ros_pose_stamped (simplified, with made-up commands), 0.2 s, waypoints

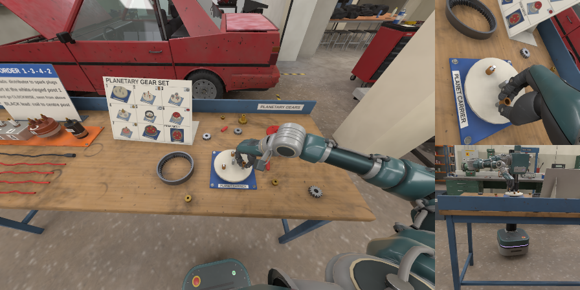R 434 -172 919, 0 -1 -100, 80 60 -1, 6, tips 15 35 124, 24 54 125, 7 59 125, -10 43 56, -22 42 51. Base. Head -9 48. Camera 130 -18 1390, 66 -11 -74, -16 -99 0
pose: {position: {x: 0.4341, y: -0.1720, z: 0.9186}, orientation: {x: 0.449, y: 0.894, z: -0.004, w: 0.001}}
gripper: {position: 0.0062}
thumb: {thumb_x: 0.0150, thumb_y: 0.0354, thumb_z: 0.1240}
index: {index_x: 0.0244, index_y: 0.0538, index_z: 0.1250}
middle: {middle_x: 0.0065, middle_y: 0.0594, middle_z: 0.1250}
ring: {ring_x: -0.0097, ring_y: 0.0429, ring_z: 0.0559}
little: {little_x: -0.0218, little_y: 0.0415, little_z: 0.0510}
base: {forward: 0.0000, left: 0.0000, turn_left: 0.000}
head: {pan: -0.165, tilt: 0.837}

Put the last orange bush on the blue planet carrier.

pose: {position: {x: 0.4342, y: -0.1719, z: 0.9131}, orientation: {x: 0.449, y: 0.894, z: -0.003, w: 0.002}}
gripper: {position: 0.0000}
thumb: {thumb_x: 0.0167, thumb_y: 0.0507, thumb_z: 0.1185}
index: {index_x: 0.0224, index_y: 0.0472, index_z: 0.1226}
middle: {middle_x: 0.0060, middle_y: 0.0508, middle_z: 0.1213}
ring: {ring_x: -0.0098, ring_y: 0.0432, ring_z: 0.0557}
little: {little_x: -0.0214, little_y: 0.0415, little_z: 0.0510}
base: {forward: 0.0001, left: 0.0000, turn_left: 0.000}
